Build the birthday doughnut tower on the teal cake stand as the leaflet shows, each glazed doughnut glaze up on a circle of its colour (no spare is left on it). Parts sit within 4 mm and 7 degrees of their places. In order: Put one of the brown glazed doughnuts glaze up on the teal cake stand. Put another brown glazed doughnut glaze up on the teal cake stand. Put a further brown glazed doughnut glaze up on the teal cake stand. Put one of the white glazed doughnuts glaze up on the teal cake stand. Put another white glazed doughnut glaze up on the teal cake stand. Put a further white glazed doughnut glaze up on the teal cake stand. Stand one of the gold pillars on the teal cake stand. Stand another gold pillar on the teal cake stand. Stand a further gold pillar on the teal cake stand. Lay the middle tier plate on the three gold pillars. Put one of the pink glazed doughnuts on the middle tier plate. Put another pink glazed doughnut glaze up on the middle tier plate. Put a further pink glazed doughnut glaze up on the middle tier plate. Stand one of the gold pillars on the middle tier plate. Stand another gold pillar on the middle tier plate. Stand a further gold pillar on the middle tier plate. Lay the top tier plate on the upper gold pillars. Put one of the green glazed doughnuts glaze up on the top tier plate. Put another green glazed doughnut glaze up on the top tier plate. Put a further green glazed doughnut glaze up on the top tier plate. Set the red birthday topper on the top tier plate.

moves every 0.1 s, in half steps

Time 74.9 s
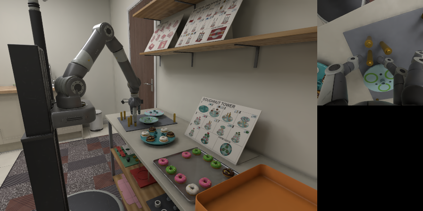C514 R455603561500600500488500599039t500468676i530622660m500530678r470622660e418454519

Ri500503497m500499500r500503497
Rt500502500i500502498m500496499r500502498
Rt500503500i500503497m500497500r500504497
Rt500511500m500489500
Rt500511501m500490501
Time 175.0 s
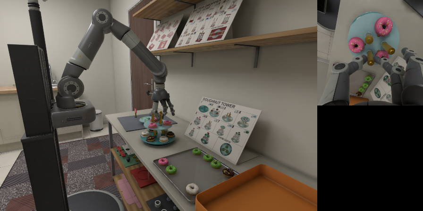C514 R505577497502600504562496578016t500480676i530595676m500519678r470597676e428445490

Rt500496500m500504500
Rt500491500i500508496m500508500r500508496
Rt500491500i500517491r500516491
Ri500517491m500506500r500520487
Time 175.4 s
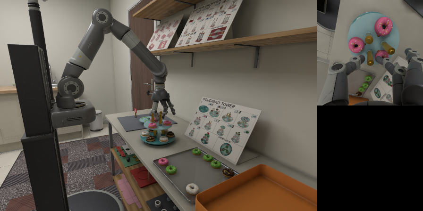C514 R505577497502600504562496578031t500472676i530606671m500526678r470608670e428445490

Ri500516490r500516488
Ri500514489r500510492
R500494500i500511491r500508493
R500480500r500508493
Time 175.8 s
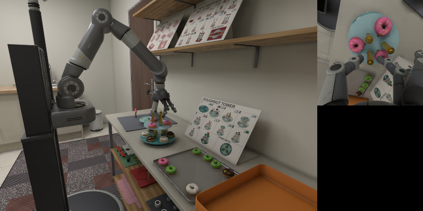C514 R505576497502600504562496578035t500470676i530622659m500528678r470619662e428445489

R499462502i500504497r500505496
R497446508r500503497
R491446528r500505496
R482460559499500502500
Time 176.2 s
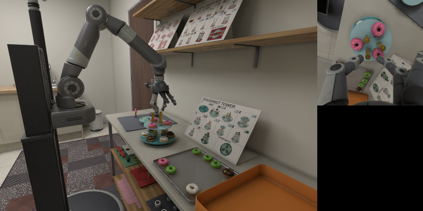C514 R503565502503600504562495578036t500470676i530625657m500529678r470623659e422441487

R476478583
R472494595
R469508600499500502500r500501499
R469518600e493510542
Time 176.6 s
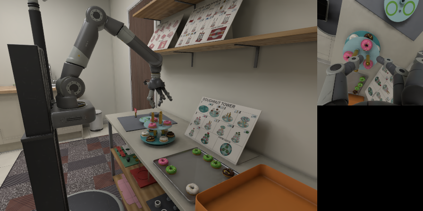C514 R497564523502600502563497578036t500470676i530625657m500529678r470624657e418441492

R470522601499500502500
R470526598
R471530596
R472534595500500500500
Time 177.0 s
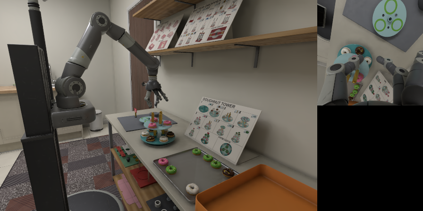C514 R491570545501600501563498578036t500470676i530625657m500529678r470625657e418445503

R471538594
R471542594
R472546592500498500500
R474552589499498502500
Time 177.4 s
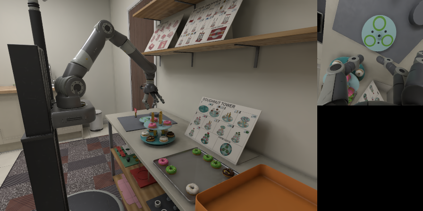C514 R484579565500600500562500578036t500470676i530625657m500529678r470625657e420452515

R476558580
R479562567
R486558547
R492546527
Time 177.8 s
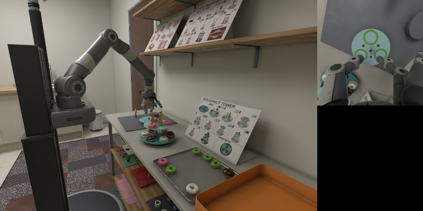C514 R481590578500600499562501578036t500470676i530625657m500529678r470625657e422462527

R498530509
hold
R501502498
hold
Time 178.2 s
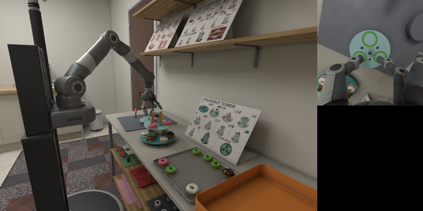C514 R480594579500600500562500578036t500470676i530625657m500529678r470625657e423463528

R500502500
Rt500495501m500505501
Rt500472504i500498501m500527503r500498501
Rt500441498i500500499m500554499r500496502
Rt500427486i500500499m500577484r500495502
